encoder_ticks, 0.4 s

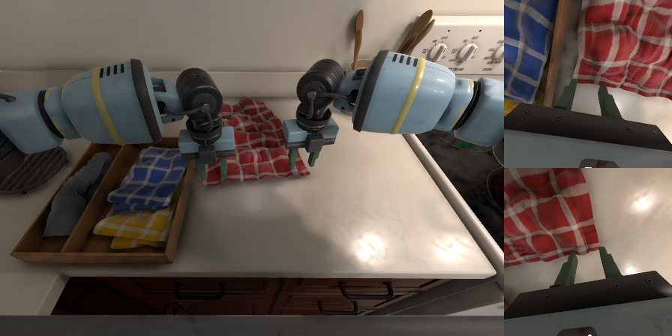R joints 112 26 -97 86 -87 84 -130, 536 -126 967, -1 0 -100, 16 -99 0, 41. L joints 110 25 -94 92 -90 87 -106, 503 94 964, -1 1 -100, 12 -99 -1, 40. Torso joints 459. Base. Head 0 49. Camera 159 0 1373, 66 0 -75, 0 -100 0
3324,2349,943,3028,1054,3007,572,41,3296,2330,980,3098,1023,3034,844,40,459,0,0,2048,2048,2602

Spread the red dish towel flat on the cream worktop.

3310,2347,937,3026,1042,2995,573,41,3283,2328,973,3093,1011,3022,842,40,459,0,0,2048,2049,2602
